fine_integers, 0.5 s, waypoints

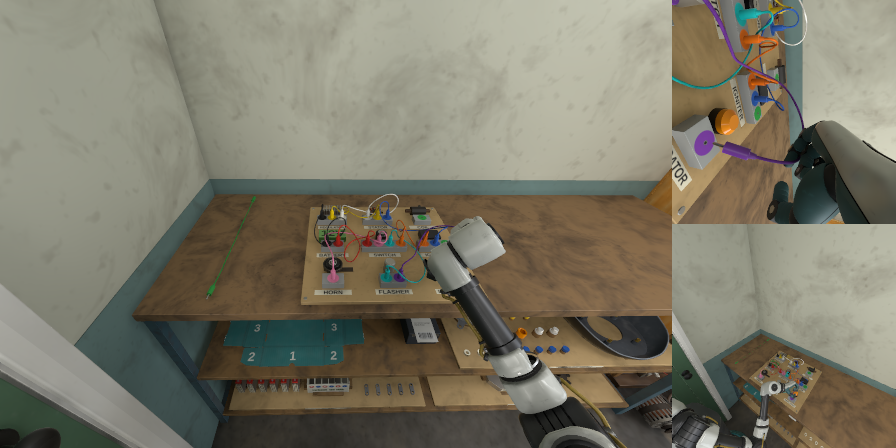R 462 -520 121, -5 -74 -67, 100 -9 3, 9, tips 17 30 106, 18 64 108, 6 43 74, -10 41 66, -22 39 60. Base. Head -17 33. Camera 108 -30 561, 76 -24 -60, -29 -96 2
46224,-52005,12145,18204,16374,-7719,879,1724,2982,10623,1757,6388,10796,646,4334,7431,-985,4073,6562,-2154,3910,5963,0,0,0,-2913,5821

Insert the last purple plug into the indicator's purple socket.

45570,-56057,12432,20318,15114,-6481,0,1723,3542,10627,1809,5454,10819,603,4288,7481,-988,4071,6568,-2155,3920,5970,1,-2,1,-2921,5822
